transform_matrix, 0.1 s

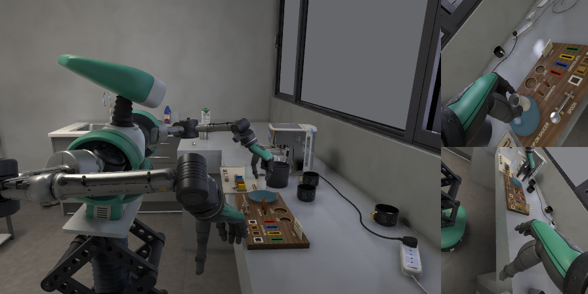R 330 -423 1041, 0 0 -100, 51 86 0, 96, tips 15 -12 123, 21 106 124, 4 106 125, -13 107 122, -28 104 102. L 548 140 989, -1 0 -100, -91 42 1, 14, tips 15 -25 124, 15 -64 125, 7 -45 63, -10 -42 56, -22 -42 51. Base. Camera 306 -933 1395, 6 97 -25, 100 -6 1
right matrix: -0.862 0.506 -0.002 0.330 0.506 0.862 -0.002 -0.423 0.001 -0.003 -1.000 1.041; gripper: 0.096; thumb: 0.015 -0.012 0.123; index: 0.021 0.106 0.124; middle: 0.004 0.106 0.125; ring: -0.013 0.107 0.122; little: -0.028 0.104 0.102
left matrix: -0.424 -0.906 -0.008 0.548 -0.906 0.424 -0.001 0.140 0.005 0.007 -1.000 0.989; gripper: 0.014; thumb: 0.015 -0.025 0.124; index: 0.015 -0.064 0.125; middle: 0.007 -0.045 0.063; ring: -0.010 -0.042 0.056; little: -0.022 -0.042 0.051
base: 0.000 0.000 0.000

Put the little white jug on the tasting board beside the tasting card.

right matrix: -0.862 0.506 -0.002 0.330 0.506 0.862 -0.001 -0.423 0.001 -0.002 -1.000 1.041
left matrix: -0.455 -0.891 0.004 0.572 -0.891 0.455 -0.002 0.090 0.000 -0.004 -1.000 0.994; gripper: 0.000; thumb: 0.016 -0.036 0.121; index: 0.017 -0.054 0.122; ring: -0.010 -0.042 0.057; little: -0.021 -0.042 0.050
